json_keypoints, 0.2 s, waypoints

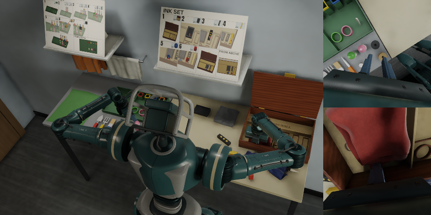R 434 -296 23, -9 0 -100, 0 -100 0, 0. L 316 347 181, 14 -22 -97, -70 -71 6, 28. Base. Camera -568 -419 1512, 56 36 -75, 39 -91 -15
{"right": {"points": [444.2, -296.8, 142.8, 433.8, -286.3, 23.3, 433.7, -306.3, 23.2]}, "left": {"points": [299.4, 373.1, 296.8, 299.1, 329.9, 182.3, 333.1, 364.0, 179.5]}, "base": [0.0, 0.0, 0.000]}

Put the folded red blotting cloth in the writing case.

{"right": {"points": [444.2, -296.7, 140.1, 433.8, -285.9, 20.6, 433.7, -306.4, 20.5]}, "left": {"points": [299.6, 373.2, 296.9, 299.3, 330.0, 182.3, 333.3, 364.1, 179.6]}, "base": [0.1, 0.0, 0.000]}
